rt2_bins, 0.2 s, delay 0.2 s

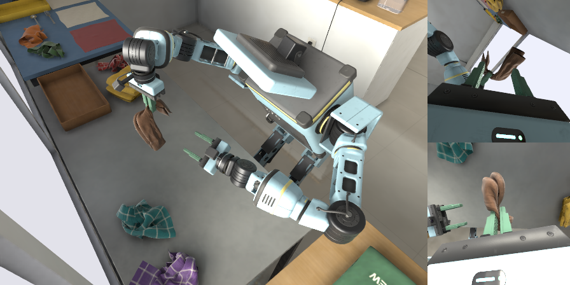R 592 -178 323, 1 -3 -100, 27 -96 3, 7. L 521 -45 218, 27 -96 0, 86 24 -44, 58. Base. Camera 838 501 954, -39 -52 -76, -80 60 0

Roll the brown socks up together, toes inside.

0 130 136 121 128 128 128 238 128 128 128 128 128 128 139 128 128 128
